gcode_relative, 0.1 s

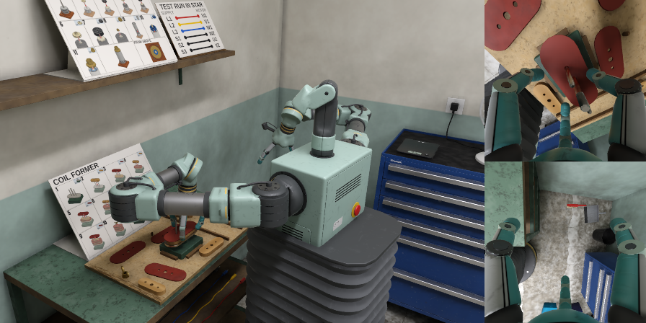R 431 -356 205, 39 -14 -91, -28 -96 2, 142, tips 0 -82 147, 71 41 147, -71 41 147. L 431 162 97, 11 1 -99, 98 14 11, 75, tips 0 46 147, 39 -23 147, -40 -23 147. Camera -520 998 878, 59 -71 -39, -76 -65 1

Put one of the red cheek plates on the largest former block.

T2 G91 G1 X-3.1 Y-0.6 Z24.5 A0.0 B0.0 C0.0 S75.5
